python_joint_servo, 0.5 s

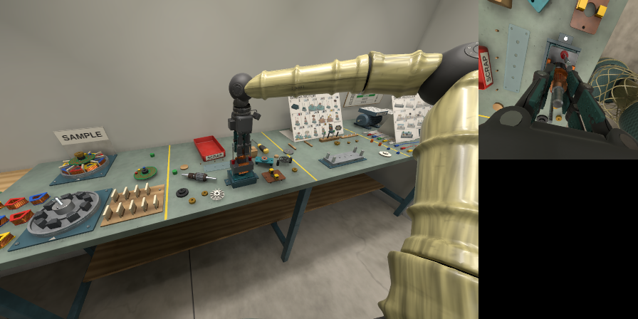R joints 137 42 55 107 122 81 -41, 679 -185 159, 1 0 -100, -100 -6 -1, 23. Torso joints 429. Base. Head -15 33. Camera 137 -24 478, 81 -22 -54, -27 -96 0
arm.servo_j([2.398, 0.725, 0.965, 1.875, 2.129, 1.418, -0.709])
arm.gripper.move(0.023)
torso.move(0.429)
base.move(0.000, 0.000, 0.000)
head.move(-0.270, 0.575)

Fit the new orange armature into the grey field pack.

arm.servo_j([2.388, 0.726, 0.959, 1.884, 2.119, 1.403, -0.703])
arm.gripper.move(0.000)
head.move(-0.272, 0.575)
